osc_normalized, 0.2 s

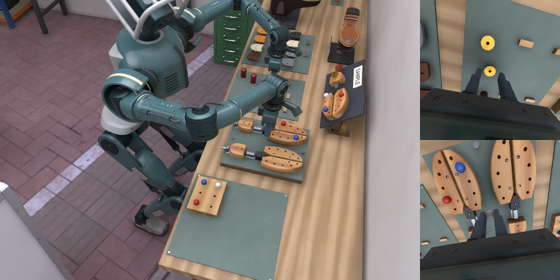R 491 -57 93, -1 -1 -100, 5 -100 1, 18. L 433 307 42, 1 0 -100, 5 -100 0, 37. Base. Camera 605 -991 1058, -23 63 -74, 94 33 -1

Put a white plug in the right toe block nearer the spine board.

[0.058, 0.147, -0.074, 0.000, 0.000, 0.000, 1.00, 0.000, 0.000, 0.000, 0.000, 0.000, 0.000, 0.33, 0.000, 0.000, 0.000]
